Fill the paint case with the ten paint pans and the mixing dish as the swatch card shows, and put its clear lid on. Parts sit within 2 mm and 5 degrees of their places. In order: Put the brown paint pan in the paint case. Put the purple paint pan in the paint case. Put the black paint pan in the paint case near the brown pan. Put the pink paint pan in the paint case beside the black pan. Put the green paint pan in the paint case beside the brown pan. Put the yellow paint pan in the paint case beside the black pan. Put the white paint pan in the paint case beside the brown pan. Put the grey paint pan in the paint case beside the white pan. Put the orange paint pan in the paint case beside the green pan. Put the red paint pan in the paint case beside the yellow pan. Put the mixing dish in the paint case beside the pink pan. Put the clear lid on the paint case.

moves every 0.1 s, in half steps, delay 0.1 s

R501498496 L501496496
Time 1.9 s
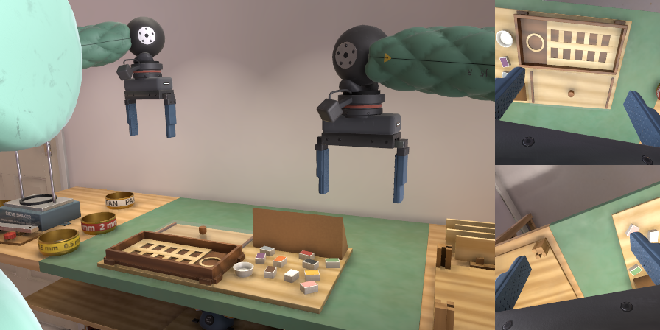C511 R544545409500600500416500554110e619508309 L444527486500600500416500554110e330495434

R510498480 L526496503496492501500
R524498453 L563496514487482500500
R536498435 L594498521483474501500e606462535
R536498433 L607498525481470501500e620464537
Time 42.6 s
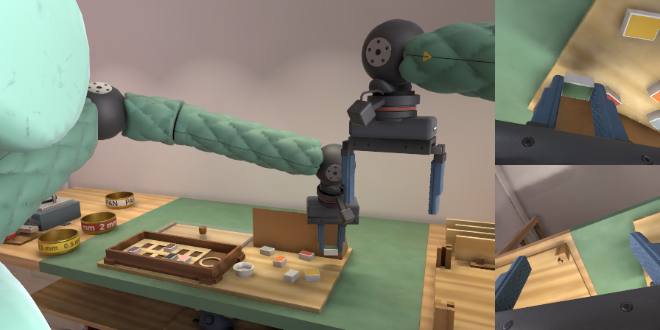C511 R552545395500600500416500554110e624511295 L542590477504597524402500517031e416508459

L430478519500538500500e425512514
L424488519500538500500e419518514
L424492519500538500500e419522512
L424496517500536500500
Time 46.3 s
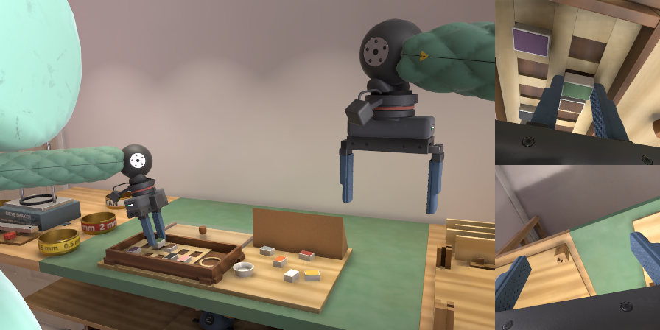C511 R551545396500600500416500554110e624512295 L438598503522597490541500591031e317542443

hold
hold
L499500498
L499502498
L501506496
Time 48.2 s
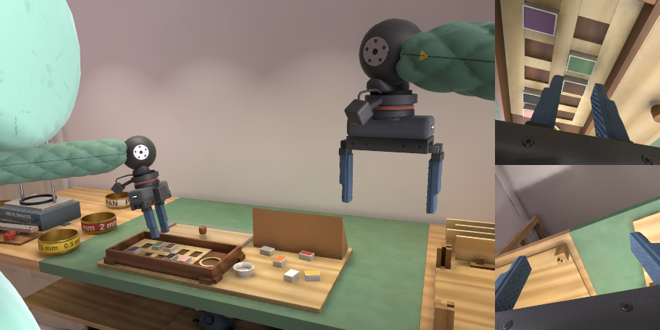C511 R551545396500600500416500554110e624512295 L448590498520598492537500593032e322538446

L604484451502488507500e581460543
L604494451502488507500e588464542
L602496451502488507500
L603496449500486506500
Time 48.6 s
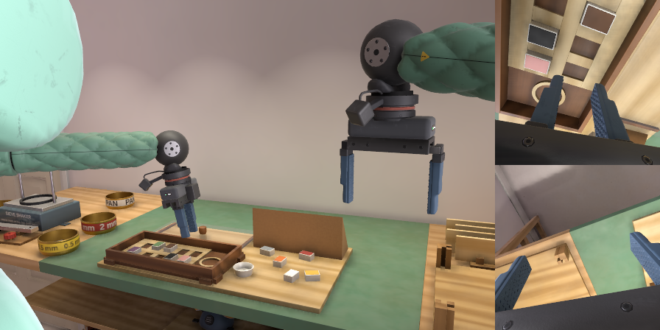C511 R551545396500600500416500554110e624512295 L467590490516599495529501596032e338530453

L604496449500486506500e605470539
L606496450502488507500e613466535
L604496451502488507500e616466530
L603498449502486507500e617472526
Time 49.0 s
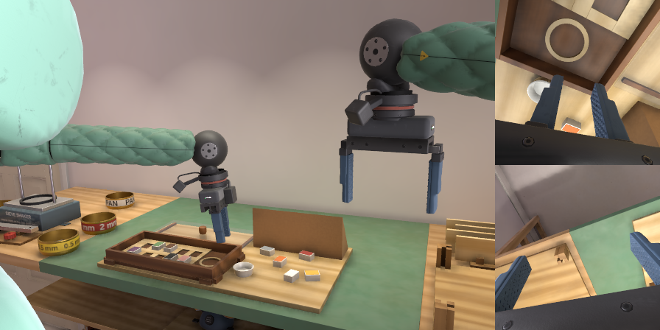C511 R551545396500600500416500554110e624512295 L491590479510599497519501598032e358523460

L602496451502486507500e620476523
L602496451502488507500e624478518
L602496451502488507500e624478511
L604498449502486507500e629482507
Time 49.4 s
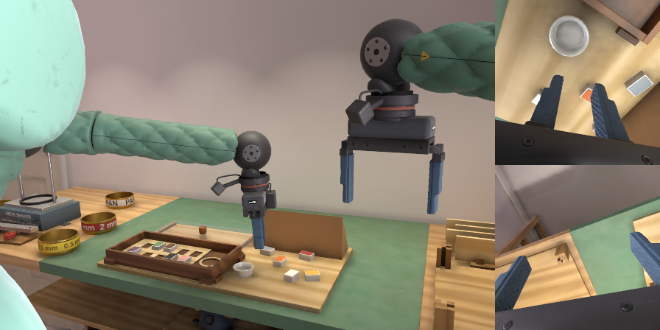C511 R551545396500600500416500554110e624512295 L513590469505600499509501600032e382516463

L602502451502488507500e629488502
L592512456501488504500e619496499
L575524464501490504500
L547524476501492502500
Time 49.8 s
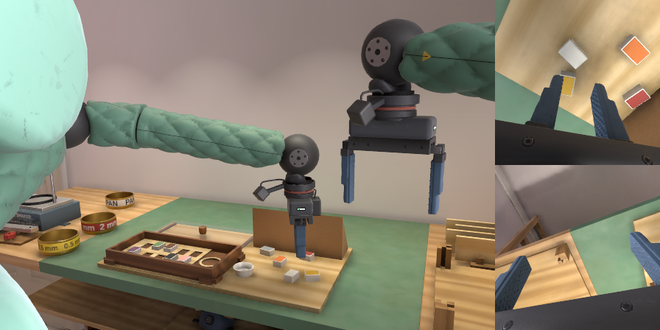C511 R552545395500600500416500554110e624512295 L530593461500600500501500600032e405513463

L518514489
hold
hold
L498496499500500500500
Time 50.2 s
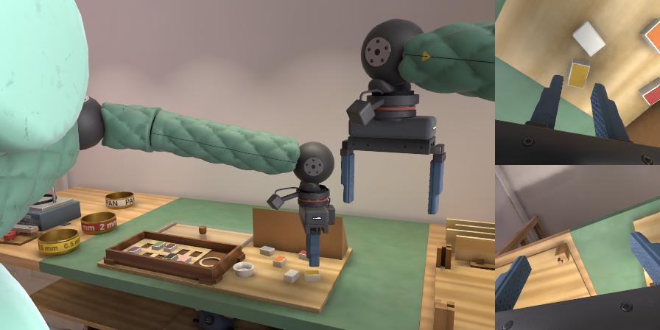C511 R551545395500600500416500554110e624511295 L533595460500600500500500600032e408514463

L498508499
L496530499
L496540499e512526508
L496536499e515522506
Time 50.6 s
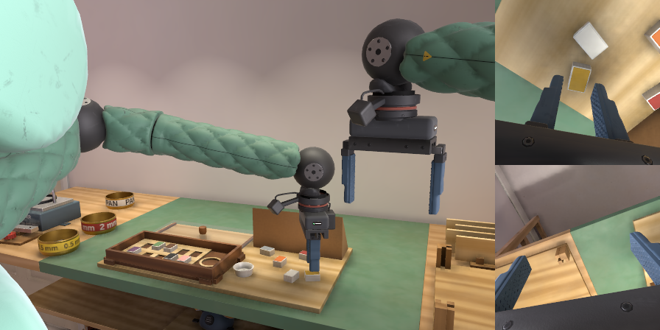C511 R552545395500600500416500554110e624512295 L533601460500600500500500600032e409517464

L498522499500500500484
L498508501
hold
hold
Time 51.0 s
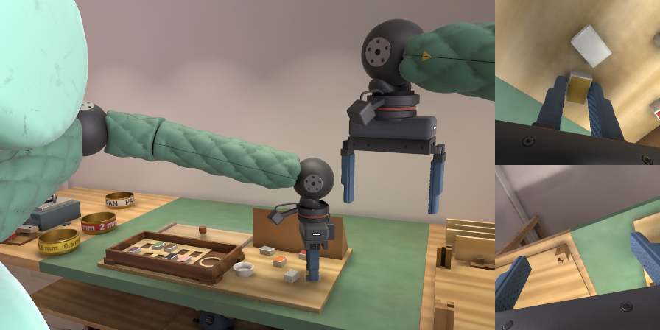C511 R552545395500600500416500554110e624511295 L533603460500600500500500600021e410518464

hold
L498496499
L498496499500500500494
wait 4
L494498500
hold
hold
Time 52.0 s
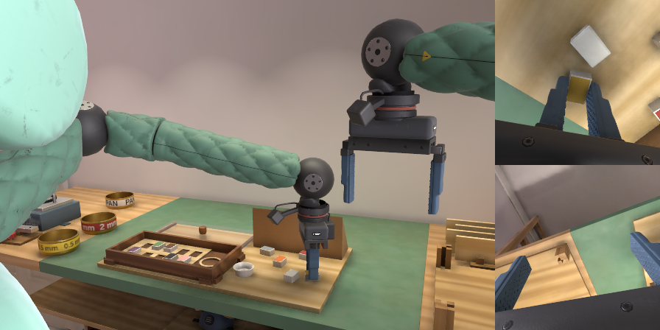C511 R552545395500600500416500554110e624511295 L532603460500600500500500600021e409518464

hold
L496464501500496500500
L487432502500490500500e492478493
L457422510501480498500e460470493
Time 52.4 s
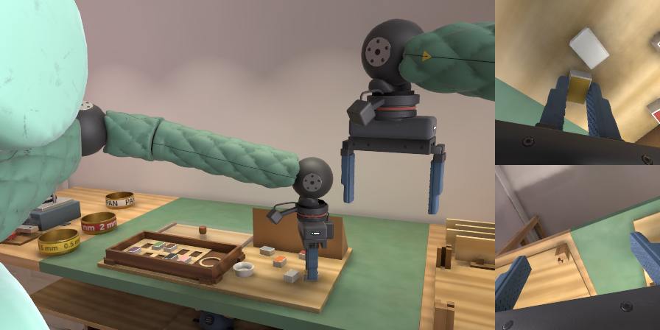C511 R552545396500600500416500554110e624511295 L532597460500600500496500600021e408515463

L421440521500470500500e431476494
L397462530500462500500e409488496
L388482534500462500500e403500497
L389494532500462500500e403510497
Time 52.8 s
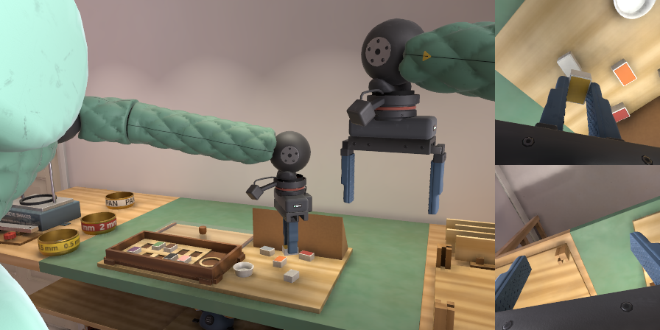C511 R551545395500600500416500554110e624512295 L513588466500600501472500596021e388510461

L389498532499462502500e404514495
L389496532499462502500e405514489
L387498531500462500500e406516485
L387496531500464500500e405520483
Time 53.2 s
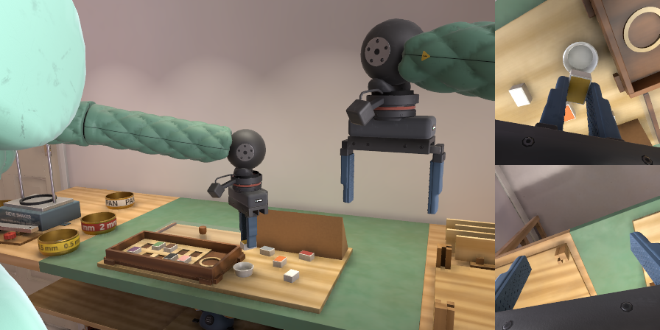C511 R551545396500600500416500554110e624512295 L489588473500600500446500584021e365512458

L389496532500464500500e408522479
L390498533500462500500e411526476
L389498532499462502500e412530474
L391498531499462502500e416532473
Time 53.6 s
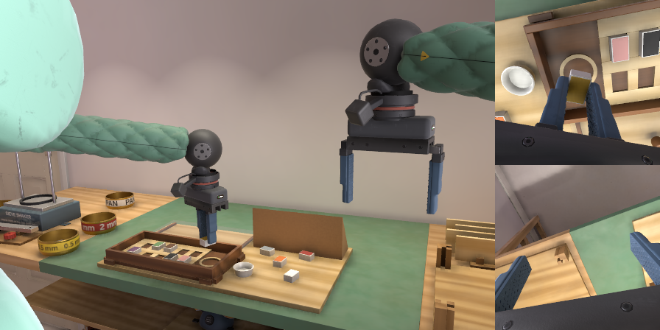C511 R551545396500600500416500554110e624512295 L468588479501600500428500569021e342517452

L393502529499464502500e421532471
L395514530500464500500e425538470
L412528524500466500500e438552478
L446542515501478502500e464554494
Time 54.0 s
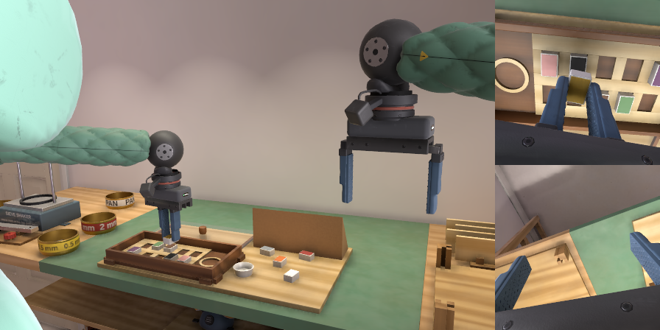C511 R551545396500600500416500554110e624512295 L444592486501600500411501545021e324526445

L482548503501492502500
L501532498
hold
hold
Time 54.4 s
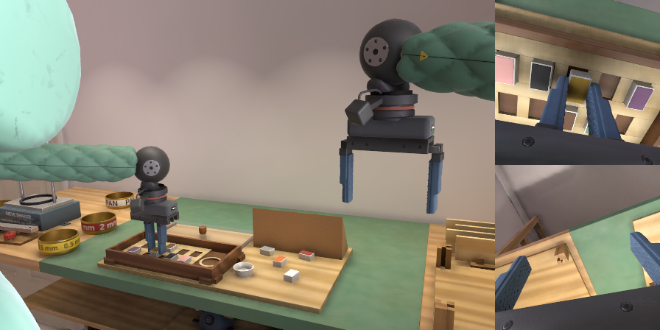C511 R551545396500600500416500554110e624512295 L441599487500600500409500541021e323531445

hold
hold
hold
L503496497
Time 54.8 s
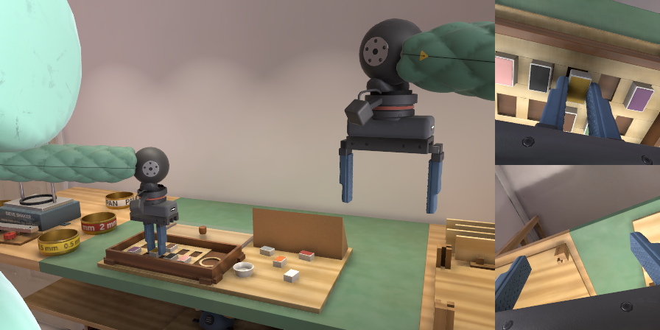C511 R551545396500600500416500554110e624512295 L441599487500600500409500541021e322531445

L505496497
hold
hold
hold
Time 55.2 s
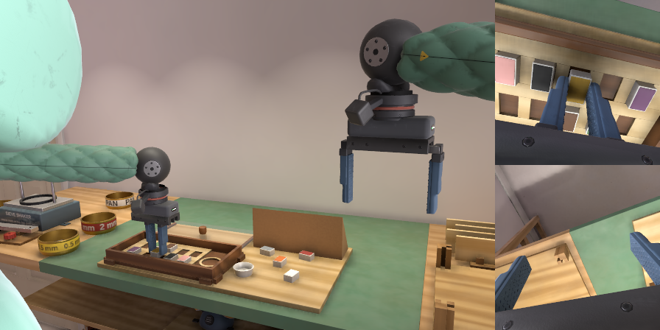C511 R551545396500600500416500554110e624512295 L442599487500600500409500542021e323531445

L501498498
L501502496
L501508496
L501510498
L501506498
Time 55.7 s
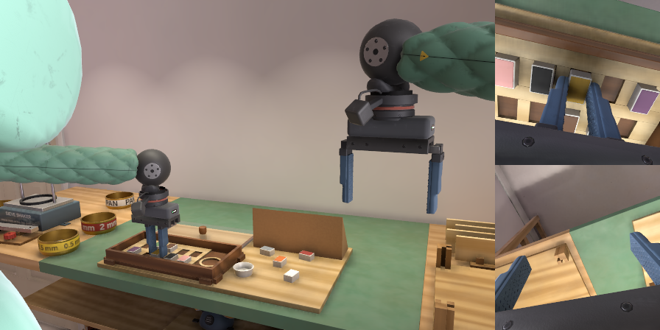C511 R551545396500600500416500554110e624512295 L442601487500600500409500542021e323532445

hold
hold
L501498498500500500510
L501498498500500500506
hold
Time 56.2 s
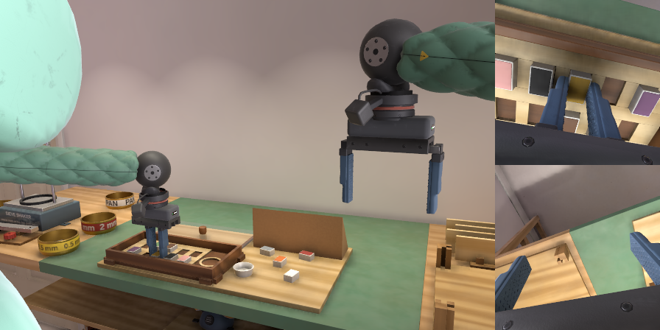C511 R551545396500600500416500554110e624512295 L442602487500600500409500542027e323532445

hold
L501480496
L501452496
L522436490500502500505
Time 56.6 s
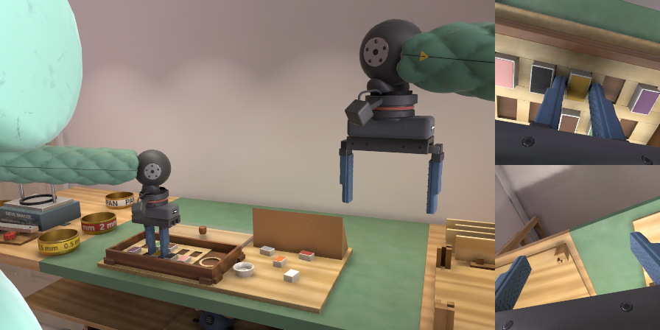C511 R551545396500600500416500554110e624512295 L442598487500600500409500542027e323531445

L556446479500504500500e553462524
L586464469500506500500e579454536
L600482465500506500500e591458539
L601492463500508500500e597466539
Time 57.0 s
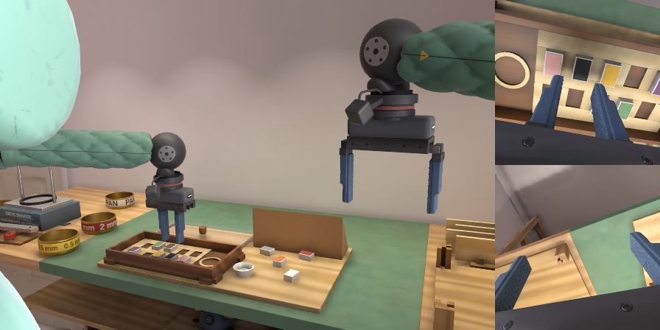C511 R551545396500600500416500554110e624512295 L460590481500600500411500545032e336523450

L599496462500508500500e598474537
L599496462501506498500e596478534
L601496463501506498500e603478532
L601496463500508500500e606480529
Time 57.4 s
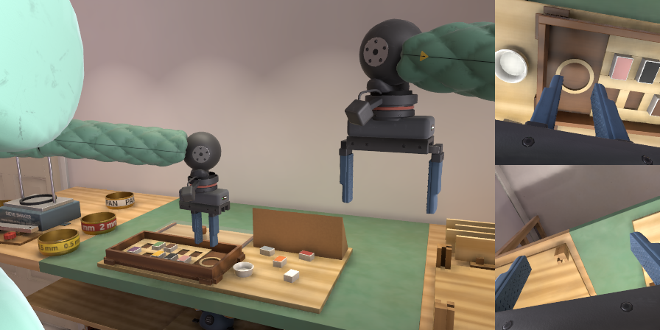C511 R551545396500600500416500554110e624511295 L481590474500600500413500550032e354517457

L601498463500508500500e609484526
L600498465500506500500e608486521
L598496464501506498500e608488517
L598498464501506498500e606494514
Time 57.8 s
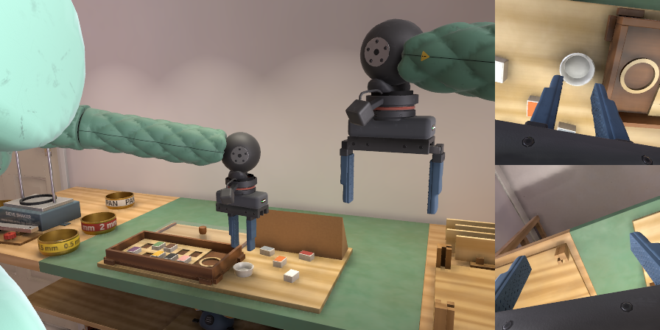C511 R551545396500600500416500554110e624512295 L500590467500600500416500554032e376512461

L596502464501506498500e609502513
L589512468500506500500e604504509
L572524473500506500500
L544524484501504498500
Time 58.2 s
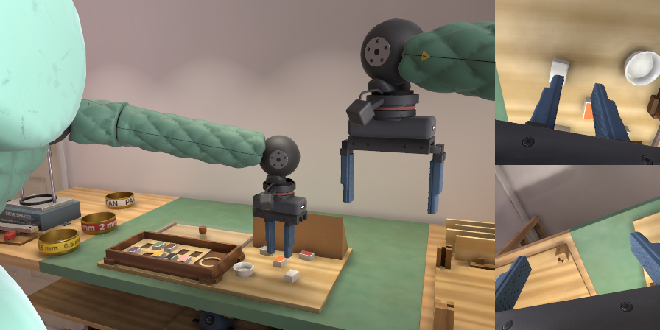C511 R552545395500600500416500554110e624512295 L520594461499600500418499558032e395512462

L517512490
L501500498
hold
hold
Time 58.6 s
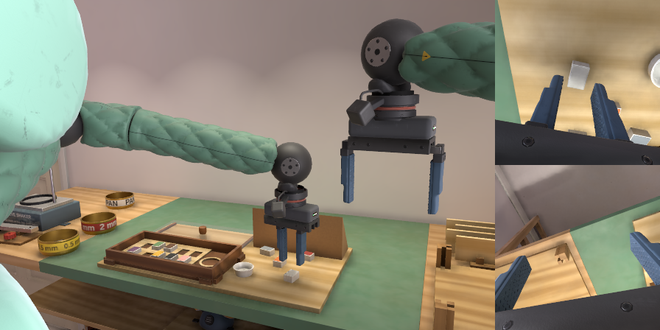C511 R551545395500600500416500554110e624511295 L521595460500600500419500558032e397513463

hold
hold
L496498501
hold
hold
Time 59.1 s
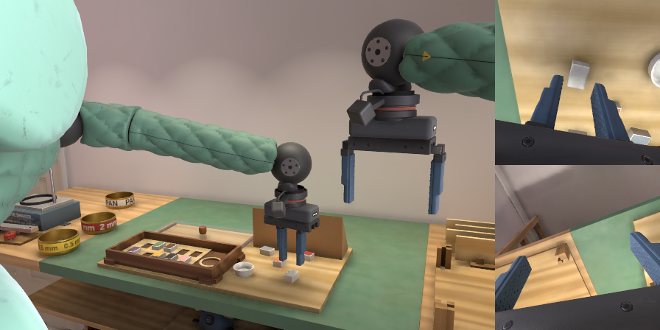C511 R552545395500600500416500554110e624512295 L521595460500600500419500558032e397513463

hold
L498518499
L499540498
L499542498e519524508
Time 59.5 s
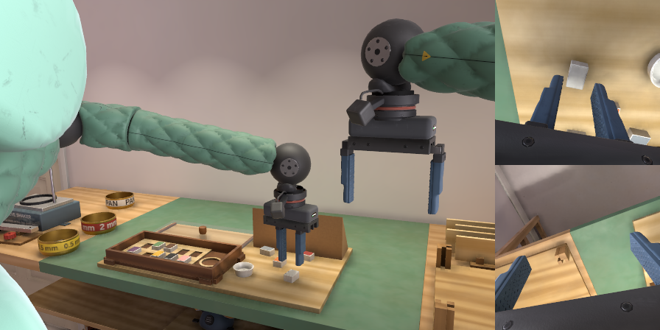C511 R552545395500600500416500554110e624512295 L521598460500600500419500558032e398515464

L498530499500502500484
L498512499
L496502499
hold
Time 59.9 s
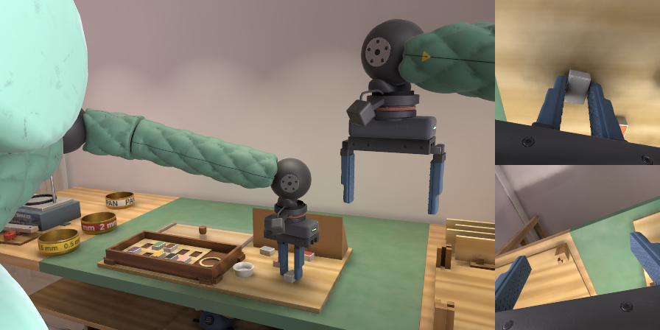C511 R552545395500600500416500554110e624512295 L521603460500600500419500559021e398516464

hold
L498498499500500500494
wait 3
L498466499500498500500
L491438504
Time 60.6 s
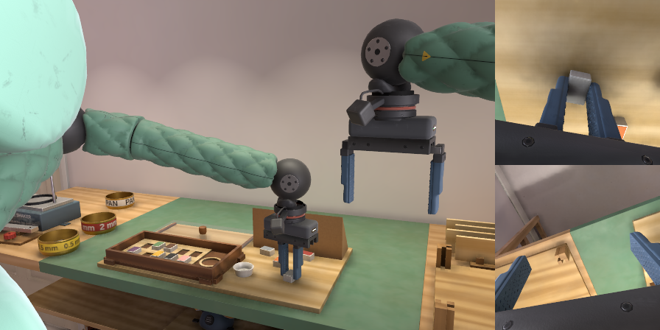C511 R552545396500600500416500554110e624512295 L521601460500600500419500558021e398516464

L466426515500496500500e469478493
L437440530500494500500e443486494
L417458542500492500500e426498495
L407480548500492500500e420512497
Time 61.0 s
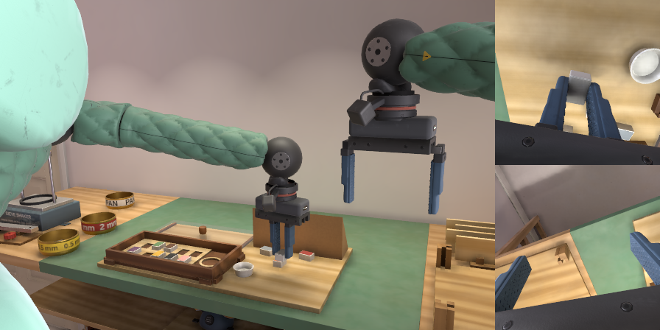C511 R552545395500600500416500554110e624512295 L510589466500600500416500555021e385511462

L407492548500492500500e422518496
L406496550500492500500e421520493
L404496549500494500500e424520490
L404496549500494500500
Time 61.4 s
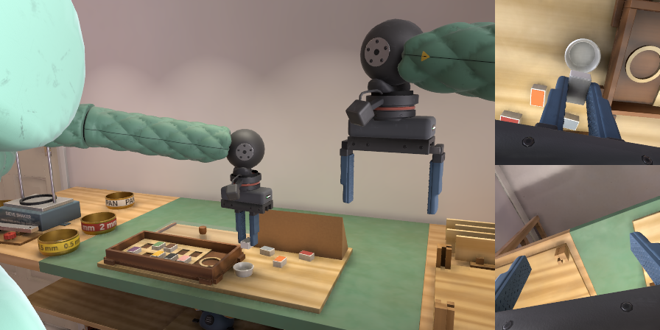C511 R551545396500600500416500554110e624512295 L493588475501600500414500551021e366514459

L404498549499492502500
L404498549499492502500e431526486
L405500547502492501500e434522483
L407504548502492501500e436526483
